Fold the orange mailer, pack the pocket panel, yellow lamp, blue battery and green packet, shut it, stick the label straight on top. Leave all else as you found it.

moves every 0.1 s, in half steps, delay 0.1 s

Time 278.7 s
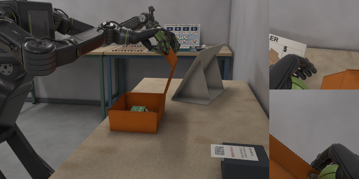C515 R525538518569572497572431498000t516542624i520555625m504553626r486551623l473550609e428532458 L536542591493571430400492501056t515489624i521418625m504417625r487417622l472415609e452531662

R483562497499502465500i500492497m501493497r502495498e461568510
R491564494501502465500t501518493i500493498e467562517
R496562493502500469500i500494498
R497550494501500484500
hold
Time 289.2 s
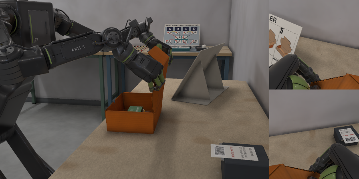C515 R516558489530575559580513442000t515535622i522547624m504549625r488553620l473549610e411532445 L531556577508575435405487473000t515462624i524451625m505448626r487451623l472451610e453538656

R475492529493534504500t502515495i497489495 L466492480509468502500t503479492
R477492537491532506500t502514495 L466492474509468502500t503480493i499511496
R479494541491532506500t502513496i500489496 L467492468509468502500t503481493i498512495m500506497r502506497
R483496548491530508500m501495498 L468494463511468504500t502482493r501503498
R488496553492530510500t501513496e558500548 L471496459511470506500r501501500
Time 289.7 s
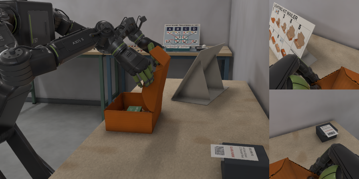C515 R510556494543581541557511419000t516535623i523548625m504547624r488553620l473549610e415534448 L524555573526581447418490443000t516461624i522448626m505449625r488455620l472451610e456540650

R496498560492530510500m500499500 L475498448512470508500t501483493i498513495m500503498r500499501
R502498563491528508500t497514495m500499499 L481500445509472506500
R503500548495516505500i494487494 L486500460507484505500t499482494m499501500
L492502481503496504500t496483493m499500500
Rt494513496 L494504489
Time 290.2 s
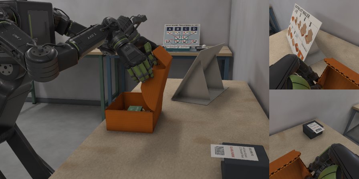C515 R510555504546586524535507407000t520533623i523551626m505544622r488553620l473549610e429534461 L520554564535586462435493424000t520462625i522443627m504451624r488455621l472451610e463539630

Lt495484494m500502499
hold
R495500505504486499500t498506498i499492497m500499500 L496500499496514501500t497492497i499509497m500501499
R490494490507472496500t501500500i500499500m500499500 L497494515492528500500t500499500i500499500m500499500e486498556
R488488478509464496500t500498500i500502500m500502500r500502500l500502500 L497486527489538498500t500502500i500498500m500497500r500498500l500498500e481492577
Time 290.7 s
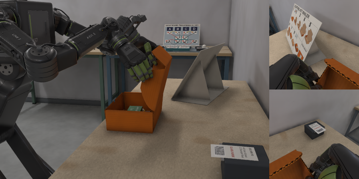C515 R509555503545585527540508409000t519533624i521552626m505545623r488553620l473549610e429534461 L520554565533585460432492427000t519463625i521443627m504452624r488455621l472451610e463540631

R490480469509462496500t500496500i500506501m500505500r500505500l500505500 L500478533489540498500t500504500i500496500m500495501r500495500l500495500
R491476465509462494500t499489500i500513499m500519502r500511501l499511500 L503476538489540498500t499510500i500489499m500488501r499480503l500489500
R493476463509462496500t497479501i500528499m500529502r500517501l499527500 L505478538492538500500t498521500i500478497m500477501r499474501l500474500
R497478464507462496500t497485501i500519499m500526501l500524500 L509480535494536499500t497517499i499481497r500479501l499479501
R502484469505462497500t497495500m500515500r500511500 L512484530494536499500t497511499i499491498m500486500r501491499l500487500
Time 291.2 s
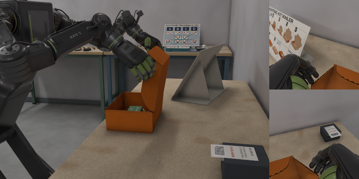C515 R507550495535581548569513429038t518518624i522574626m505569625r488567621l471569610e415532447 L521549573517581443411488457033t518477625i522426626m504433625r487433622l472432610e457537651

R505490475504462497500t498501500m499505500r499508500l501507499e478482480 L513490524496538499500i499500500r500493499l501492499
R508492480501464496500e487484486 L516494517500538498500t499501500i500502501m500497500
R511494484499464496500 L515496513502536498500
R512498487498464498500r500501500 L516498509502536498500r500498500
R512500489497462496500 L516500507501536496500i500501500
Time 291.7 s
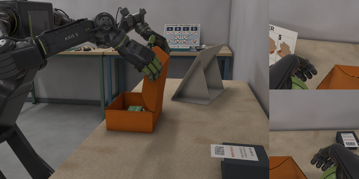C515 R509548490518579559590512457047t515516625i522578626m504578625r487577621l473580609e409528442 L525547578496580439401488490046t515484624i521422626m504423625r487423621l472420609e453533659

R513502491495462497500 L517502503501536496500
R515502493495464497500 L517504503503536495500
R515504495495464497500 L516506501503536495500
R515506495495462497500 L516506501504536497500
R515504495495462497500 L516504499505538497500
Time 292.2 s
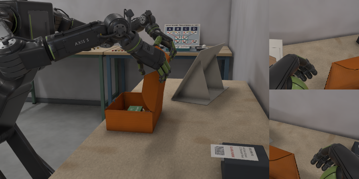C515 R513550487499581559599509490047t515516625i522578626m504578625r487578621l473580609e415527445 L529549579479581445403491524046t515484624i521423625m504423625r487422621l472420609e456532656

R515504495495464497500 L516504499505538495500
R514506497493464497500 L514506499505536495500
R514504497493464497500 L514506499503536495500
R516504497495464497500 L514506499503536495500
R512502498497472496500 L512502500503528495500
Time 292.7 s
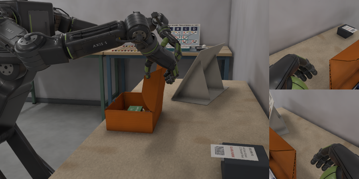C515 R517552486481584551597507524047t515516625i522578626m504578625r487578621l473580609e427524454 L534551579464583458418493556046t515484624i521423625m504423625r487422621l472420609e463528645

R502500500498486498500
hold
L494498501
hold
hold
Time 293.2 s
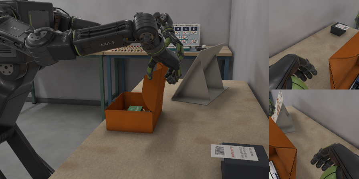C515 R518552485477584548594507533047t515516625i522578626m504578625r487578621l473580609e432521459 L535551579462584462423494563046t515484624i521423625m504423625r487422621l472420609e466526640

hold
R500498500 L498500498
hold
hold
hold
R499510545500504502500 L499510464500506502500
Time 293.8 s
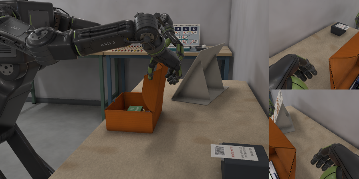C515 R518553485477584548594507533047t515516625i522578626m504578625r487578621l473580609e433521459 L535552579462584462423494563046t515484624i521423625m504423625r487422621l472420609e466526639

R500520584501508504500 L499518431501510504500
R490514582500506498500 L481510432500506500500
R477500560498504492500e478520482 L462498454498502492500
R467492551497502486500 L451494469497500484500
R465492550496500480500 L450494473496500480500e477530539
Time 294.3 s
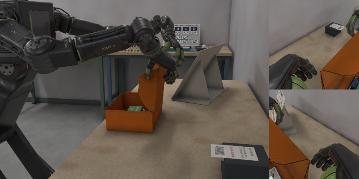C515 R517556500480585549595506529047t514516625i522578626m504578625r487578621l473580609e429527458 L532554566461585464426494567046t514484624i521423625m504423625r487422621l472420609e467528634

R468496535496500478500 L456498484494500479500e477526539
R471500520498500480500t504501500 L464500495492500481500
R474502513498500480500 L469502500493500483500t503499500
R476504511498500482500t505503500 L473502499495500483500t503498500
R483502507500500490500t505503500 L482500500t504498501
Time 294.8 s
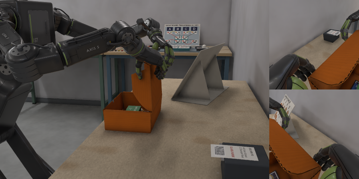C515 R510555508496589546595489530048t513515624i522578626m504578625r487578621l473580609e419532451 L522554563477589460426511567047t513485624i521423625m504423625r487422621l472420609e460536646

Rt505503500
R498498502500500500500 L498500498
Rt505503500 Lt504498500
R498498502t505503500 Lt504498500
R494500503500500498500 L492500502497500496500
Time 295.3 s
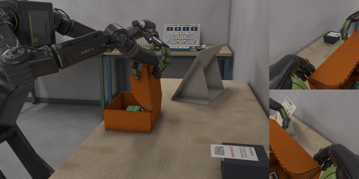C515 R508556509500589546594484530047t514516624i522578626m504578625r487578621l473580609e417534449 L520555563481589459427515566046t514484625i521423625m504423625r487422621l472420609e458537648

R473506509499500484500t505502500 L471506508495500485500t504498500
R450512514496500470500 L449512512490502471500
R440516516495498464500 L440516514487502466500
R442520516497498462500 L442520514487502464500
R449528512497498462500t502501500i499499499 L451526512489502463500
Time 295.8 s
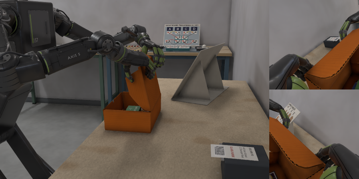C515 R500558511517588544589468531046t517517624i521578626m504578625r487578621l473580609e406537444 L512557565497588453432532566045t516483625i521423625m504423625r487422621l472420609e449543658

R457532509495498462500 L457530510489504465500
R459534508495496464500i499498499 L458534512489504465500t502499499
R460536506495496464500t501501500i500498500 L460536512489502463500t501499499
R462540503495498462500i500498500 L463538511489504463500
R466540503495498464500t500501500 L467538510490504467500
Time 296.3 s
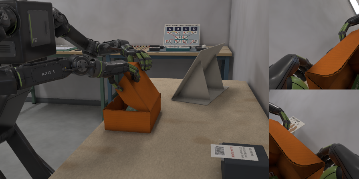C515 R489565514545579541572440535046t517517624i520578625m504578625r487578621l473580609e387544441 L501564568524579444449560562045t516483624i521422626m504423625r487422621l472420609e431549669

R480528502496498478500i500497500 L482526510494500481500t501500500i501501500
R494512499t500501500
Rt500501500i501496500 L500502500500500500500t500500501i501502500
Rt499501500
hold
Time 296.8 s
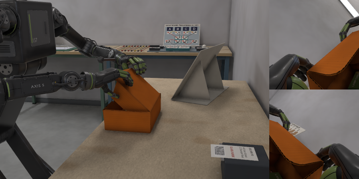C515 R484570514557571540561430537046t516516624i521578625m504578625r487578621l473580609e380549443 L497569569535572440460570560046t516484624i522422626m504423625r487422621l472420609e427547674

Li499501499
Ri500497500 Lt500498500
hold
R498498498497500505500t500488500i500511500m500512500r500513500l500512499 L496496499505502503500t500511500i500487500m500488500r500488500l500489499e509490502
R495494497489500514500t500473499i499526500m500522501r500519500l499521495 L494492501514502507500t501527499i500472500m500478501r500478501l500479495e513488502
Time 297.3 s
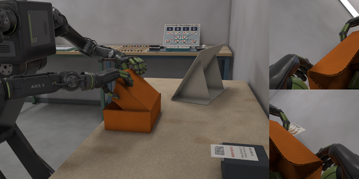C515 R484570514557571540561430537047t515516624i522578625m504578625r487578621l473580609e380549443 L497569569535572440460570560046t515484625i521423625m504423625r487422621l472420609e427547674

R491490498484498522500t501471497i499529497m500524500r500523500l499519494 L495490505523502512500t502528497i500476500m500476500r500479500l500480494e509500494
R489486498483498526500t501479496i499520495 L495486507527500515500t501519496i500489499m500484499e512502489
R489486496479500529500t500495499i500509496r500508500l500504498 L494486509532500518500t500504499i500498499r500493499e524492489
R489486494477500529500t500502501i501505498 L494486509532500518500t499498501i500499500
R489488494479498529500t500505502i501500500 L493488507532502516500
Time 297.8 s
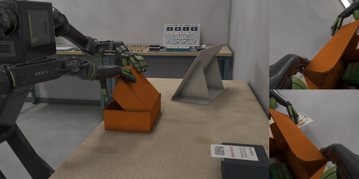C515 R482569512541587529573450547096t515485622i520607624m504604625r487603622l472603603e386542440 L496568571525587457454550573096t516514622i521397625m504396625r487398622l473399604e431545672

R489488496479498529500i501498501 L493488507532502518500
R489488496480500531500i501497501 L493488507532500518500
R487488498480502531500 L491490506530498519500
R488490500481508530500i500495502 L489490504528494519500
R489492504487516527500 L488490500524484518500i500502500
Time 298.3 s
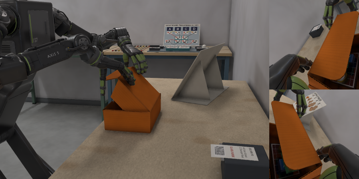C515 R479567510515598511582482554096t515490624i521608623m504604625r487605622l472603603e398537440 L494566574509598484448518584096t515511623i521395624m504396625r487395621l473399604e442540667

R489494508492524522500i500494502 L487492494518474517500
R488496513495532515500i500494502 L486494491511470514500i500502500
R489496514498534513500i500494502 L484496489506466511500i500501501
R491496516500534510500i500494502 L484496489504466509500
R491498516500534510500 L485496487502466508500
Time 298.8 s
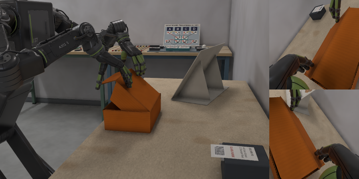C515 R476565513497600503594502533096t515490624i521606624m504604625r487605622l472603603e408537445 L490564574495600499429497570096t515511623i521396625m504396625r487395621l473399604e450540659

R491498516500534510500i500494502 L485496487502466508500i500501500
R491498516502534510500 L485496487504466509500
R491498516502534510500 L486496489504466509500i500499499
R491498514500532510500 L486496491504468509500
R494498509499520506500 L491498494503480506500i501495498
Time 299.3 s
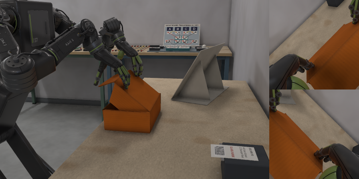C515 R474565517489599507599511500096t515490624i521603625m504604625r487605622l472603603e416540452 L487564570487599499410489543096t515511623i521400626m504396625r487395621l473398604e454542651

Li501494498
R496498501
Ri499498501 L496498501500500500500
Li500498499
hold
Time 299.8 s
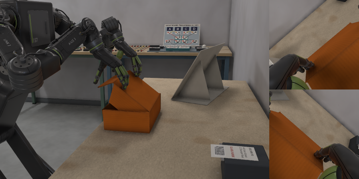C515 R474565518488599508599513492096t515490624i521602625m504604625r487605622l472603603e418541454 L485564569485599499407486534096t515511623i521397625m504396625r487395621l473398604e455543648

Ri500499500
R498502500501500494500t500511501i500490500m500488500r500489500l500491504 L500500500496500493500t500489501i500506500m500513500r500512500l500510505
R502508500500500482500 L502506500490502482500i500497499
R502512500499500472500t500512500i500504499m500489500r500489500l500493503 L502510498487504474500t500487500m500513500r500512500l500511504
R502512500498500468500t500510500m500488500r500489500l501492503 L502510500488502472500t500490500m500512501r500512500l500512501
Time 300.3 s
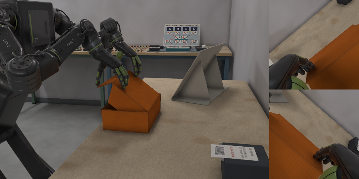C515 R474566518494599508599507492082t515498625i521594626m504595625r487596622l472596606e416542453 L486565569491600495407493535083t515502625i521402626m504406625r487405622l473407608e453544650

R504510499500498467500t500512500m500488500r500489500l501488502 L504510499488502470500t500489500m500512501r500512500l500504500
R506512499500498467500t500513500m500501500r500489500 L506512499486502470500t500497500i500504501m501500500r500499500l499495499
R506514499500498467500t500507501i500494502m500501500r500504500l500504499e463514487 L504514499486502472500t500495500i500507502m500497499l499491499
R506512499500500467500 L504514497486502472500t500494499i500507501m500499499r500495500l500496499
R506514499500500467500t501504500i500493501m500497499r500505499l500504500 L506514499486502470500t500493500i500507501m500503500r500501500l501502500e460516526
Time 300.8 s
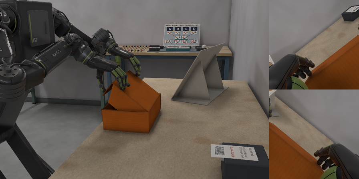C515 R477569518524597507597477493071t515509625i521603625m504588626r487583622l473585609e406546450 L489568568518597483410523536069t515491625i521400626m504413625r487412622l472409609e444549658

R506516499500498467500i500496500l500499501 L506512499486502470500t500495500i500504500e460514524
R500518500498498468500 L498518500488502472500t500496500i500503500m500503500r500504500l499501500
R490526502497500472500t500503499i500498499m500496500r500499500l500498501 L488526500491502473500t500497500i500503500m500503500l499500499
R488524502496500480500t500504500i500497500r500498500l500497500 L486524503494500481500t500497500m500503500r500503500l499500499
R494512501498500490500t500504500i500497500m500496500l500497500 L492512502t501497500i500502500m500503500r500502500l499499498
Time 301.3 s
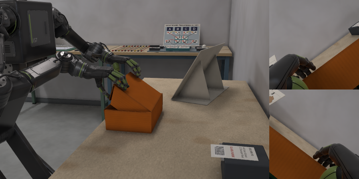C515 R478573518550586506587450495062t515513624i521595626m504585625r487588621l473589609e395552449 L490572568542586472420550534057t515484624i521408626m504417625r487415622l473417611e432554664

Rt500505500i500498500m500495500l499498500 L500504500500500498500t501497500r500502500l499498498
Ri500498500r500499500l499499500 Lt501497499i500502499m500504499r500502500l499499498
Rl500498500 Lt501496499
Rt500505500i500499500m501496500r500499500 Li500502500m500504500r500502500l500501500
R498502500500502498500r500499500 L498500500500500498500t500495500i500502500m500505500r500502500l500502500
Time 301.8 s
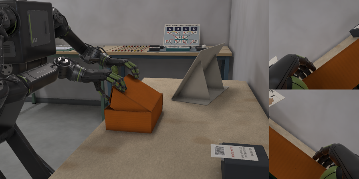C515 R477575518554584506584447495058t515514624i521591626m504584625r487585621l473585609e393553449 L489574568546584471422554533053t515483624i521411626m504418625r487418622l472416609e429556664

R496510501498502492500i500499500m500495500 L496508501498500492500r500502500
R492516502497502486500i500499500r500499500l500499500 L494516501498500488500
R490522502495502485500t500505499i500498500 L492522502497500484500t500495500i500501500m500505500r500502500l500501500
R490524502495500483500m500495499l500499500 L490524502495500483500i500501500l500502500
R490524502497500482500t500505499r500499500l500499500 L490524502495500483500i500502500r500502500
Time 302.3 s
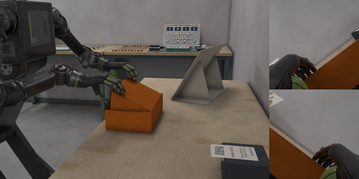C515 R476578519562579502579438496055t515516624i520589626m504582625r487584621l473583609e389557451 L488577568554579469428562532049t515481624i521414626m504420625r487421622l472419609e424558665

R492522502497500484500i500499500m500494500l500499500 L492522502497500484500t499494499m500505499r500502500l500502500
R494512501l500499500 Li500502500m500506499
R498504500i500499500r500499500 L498504500
R500500500500500500500t500504500i500498500m500494499l500499500 Lr500501500l500501500
Lt500495499i500501500m501506499r500502500
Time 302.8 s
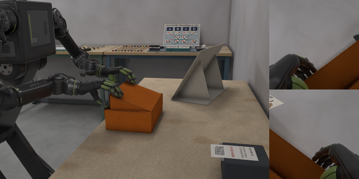C515 R475582519568573501573432497052t515518624i520588626m504581626r487583621l473582609e384559452 L487581568560573468434568531046t515480624i521416626m504421626r487423622l472421609e417562664

Rr500499500l500499500 Ll500501500
R496498501502502508500t500502500m500497500 L498496500504498507500t500498500m500503500r500501500
R494494501502504522500t500499500i500501500m500501500r500501500l500501500e524492497 L496494501508496521500t500501500i500499500m499500500r500499500l500499500
R493492504503506534500t500497500i500503500m500502500r500503500l500503500 L492492500512494530500t500503500i500497500m499497500r500496500l500497500
R491494504501506538500t500495500i500506500m500504500r500505500l500505500 L492492500515494534500t500504500i500495500m500495500r500494500l500495500e550484486
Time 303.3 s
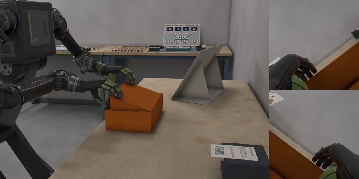C515 R474582519560580501580440495053t516517624i520587626m504583626r487583621l473582609e386559452 L486581569553580472427560532048t515481624i521416626m504420626r487423622l472421609e420561664

R489494504503506538500t500487500i500510500m500509499r500509500l500508499 L490492500515494534500t500513500i500489500m500490499r500488500l500489500e551486482
R489494504503506538500i500507500m500508499r500507500l500507499 L490492500515494534500t500515500m501488499r500488500l501490499e548490474
R489494504501506538500t500491500i500501499m500506499 L490492500515494534500i500497499m501489499e545494469
R491494504503506536500i500495500 L490492500515494534500t500506500i500503500l500497499e544494465
R491506504500506522500i501494500m500499500l500502499 L492504500510494520500i500503500m500501500e524500477
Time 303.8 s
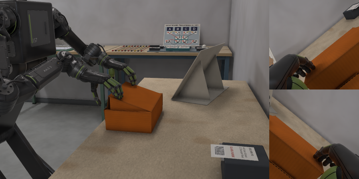C515 R471580520529596500595471489078t516503624i521596625m504596625r487592621l473592608e398557455 L483580569526596487410529534075t515496624i521407625m504405625r487409622l474411609e433558659

R492526502498502498500i501494500m500497500 L492522502501496496500m500504500
R492540502494500481500i500494500m500496501 L492536502496500478500
R492544502493500473500i500495500m500497501l500499501 L492540502493500473500
R496542501495500474500m500496501 L496540501493500475500
R500538500496500478500m500496500l500499500 L500536500495500476500
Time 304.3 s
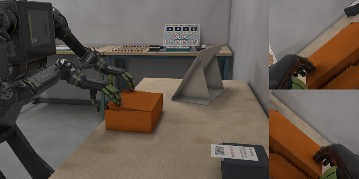C515 R470588520537593496592463488075t515503624i521591625m504594625r487592621l473593608e395560457 L482588569535593487413537531075t515498624i521409626m504408625r487408622l472407608e429561658

R500528500497500482500l499501500 L500526500497500482500
R498514500m500497500
hold
Ri499500500 L500498500
hold
Ri500501500
Rm500496500
